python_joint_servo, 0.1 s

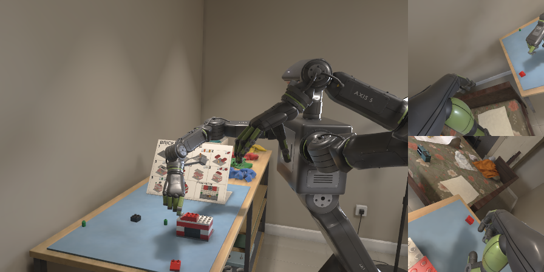R joints 89 13 -101 74 116 -49 -42, 492 76 938, 0 -1 -100, -4 100 -1, 26, tips 16 18 106, 17 75 107, 6 44 74, -10 40 66, -21 39 59. L joints 60 118 -20 124 115 -80 21, 276 403 1228, 0 0 -100, -100 0 0, 96, tips 15 12 123, 21 -106 124, 4 -106 125, -13 -107 122, -28 -104 102. Torso joints 443. Base. Camera 443 1151 1410, -3 -98 -18, -100 3 3
right.servo_j([1.548, 0.222, -1.762, 1.288, 2.029, -0.854, -0.742])
right.gripper.move(0.026)
right.move_thumb(0.016, 0.018, 0.106)
right.move_index(0.017, 0.075, 0.107)
right.move_middle(0.006, 0.044, 0.074)
right.move_ring(-0.010, 0.040, 0.066)
right.move_little(-0.021, 0.039, 0.059)
left.servo_j([1.044, 2.067, -0.352, 2.156, 2.003, -1.397, 0.362])
left.gripper.move(0.096)
left.move_thumb(0.015, 0.012, 0.123)
left.move_index(0.021, -0.106, 0.124)
left.move_middle(0.004, -0.106, 0.125)
left.move_ring(-0.013, -0.107, 0.122)
left.move_little(-0.028, -0.104, 0.102)
torso.move(0.443)
base.move(0.000, 0.000, 0.000)

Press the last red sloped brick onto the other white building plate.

right.servo_j([1.548, 0.221, -1.763, 1.287, 2.029, -0.854, -0.742])
right.move_index(0.017, 0.074, 0.107)
right.move_ring(-0.010, 0.040, 0.065)
left.servo_j([1.043, 2.067, -0.352, 2.156, 2.002, -1.397, 0.362])
base.move(0.014, -0.022, 0.121)
